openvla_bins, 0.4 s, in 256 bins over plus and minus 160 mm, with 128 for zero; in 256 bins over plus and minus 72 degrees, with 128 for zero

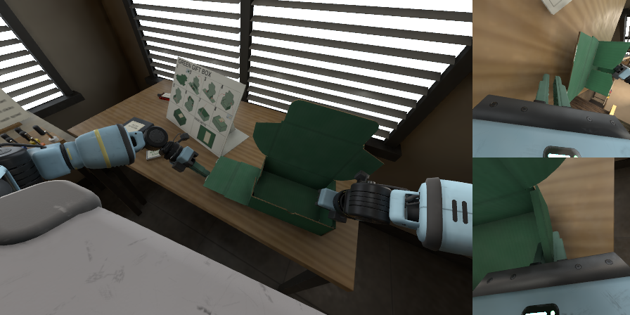R 287 154 552, 5 29 96, 93 34 -15, 9. L -116 59 634, 70 57 42, 61 -19 -77, 10. Base. Head 22 48. Camera 537, 0 -67 -74

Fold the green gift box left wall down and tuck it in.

127 128 129 125 134 123 0 157 129 113 120 137 123 105 128 128 128 128 128
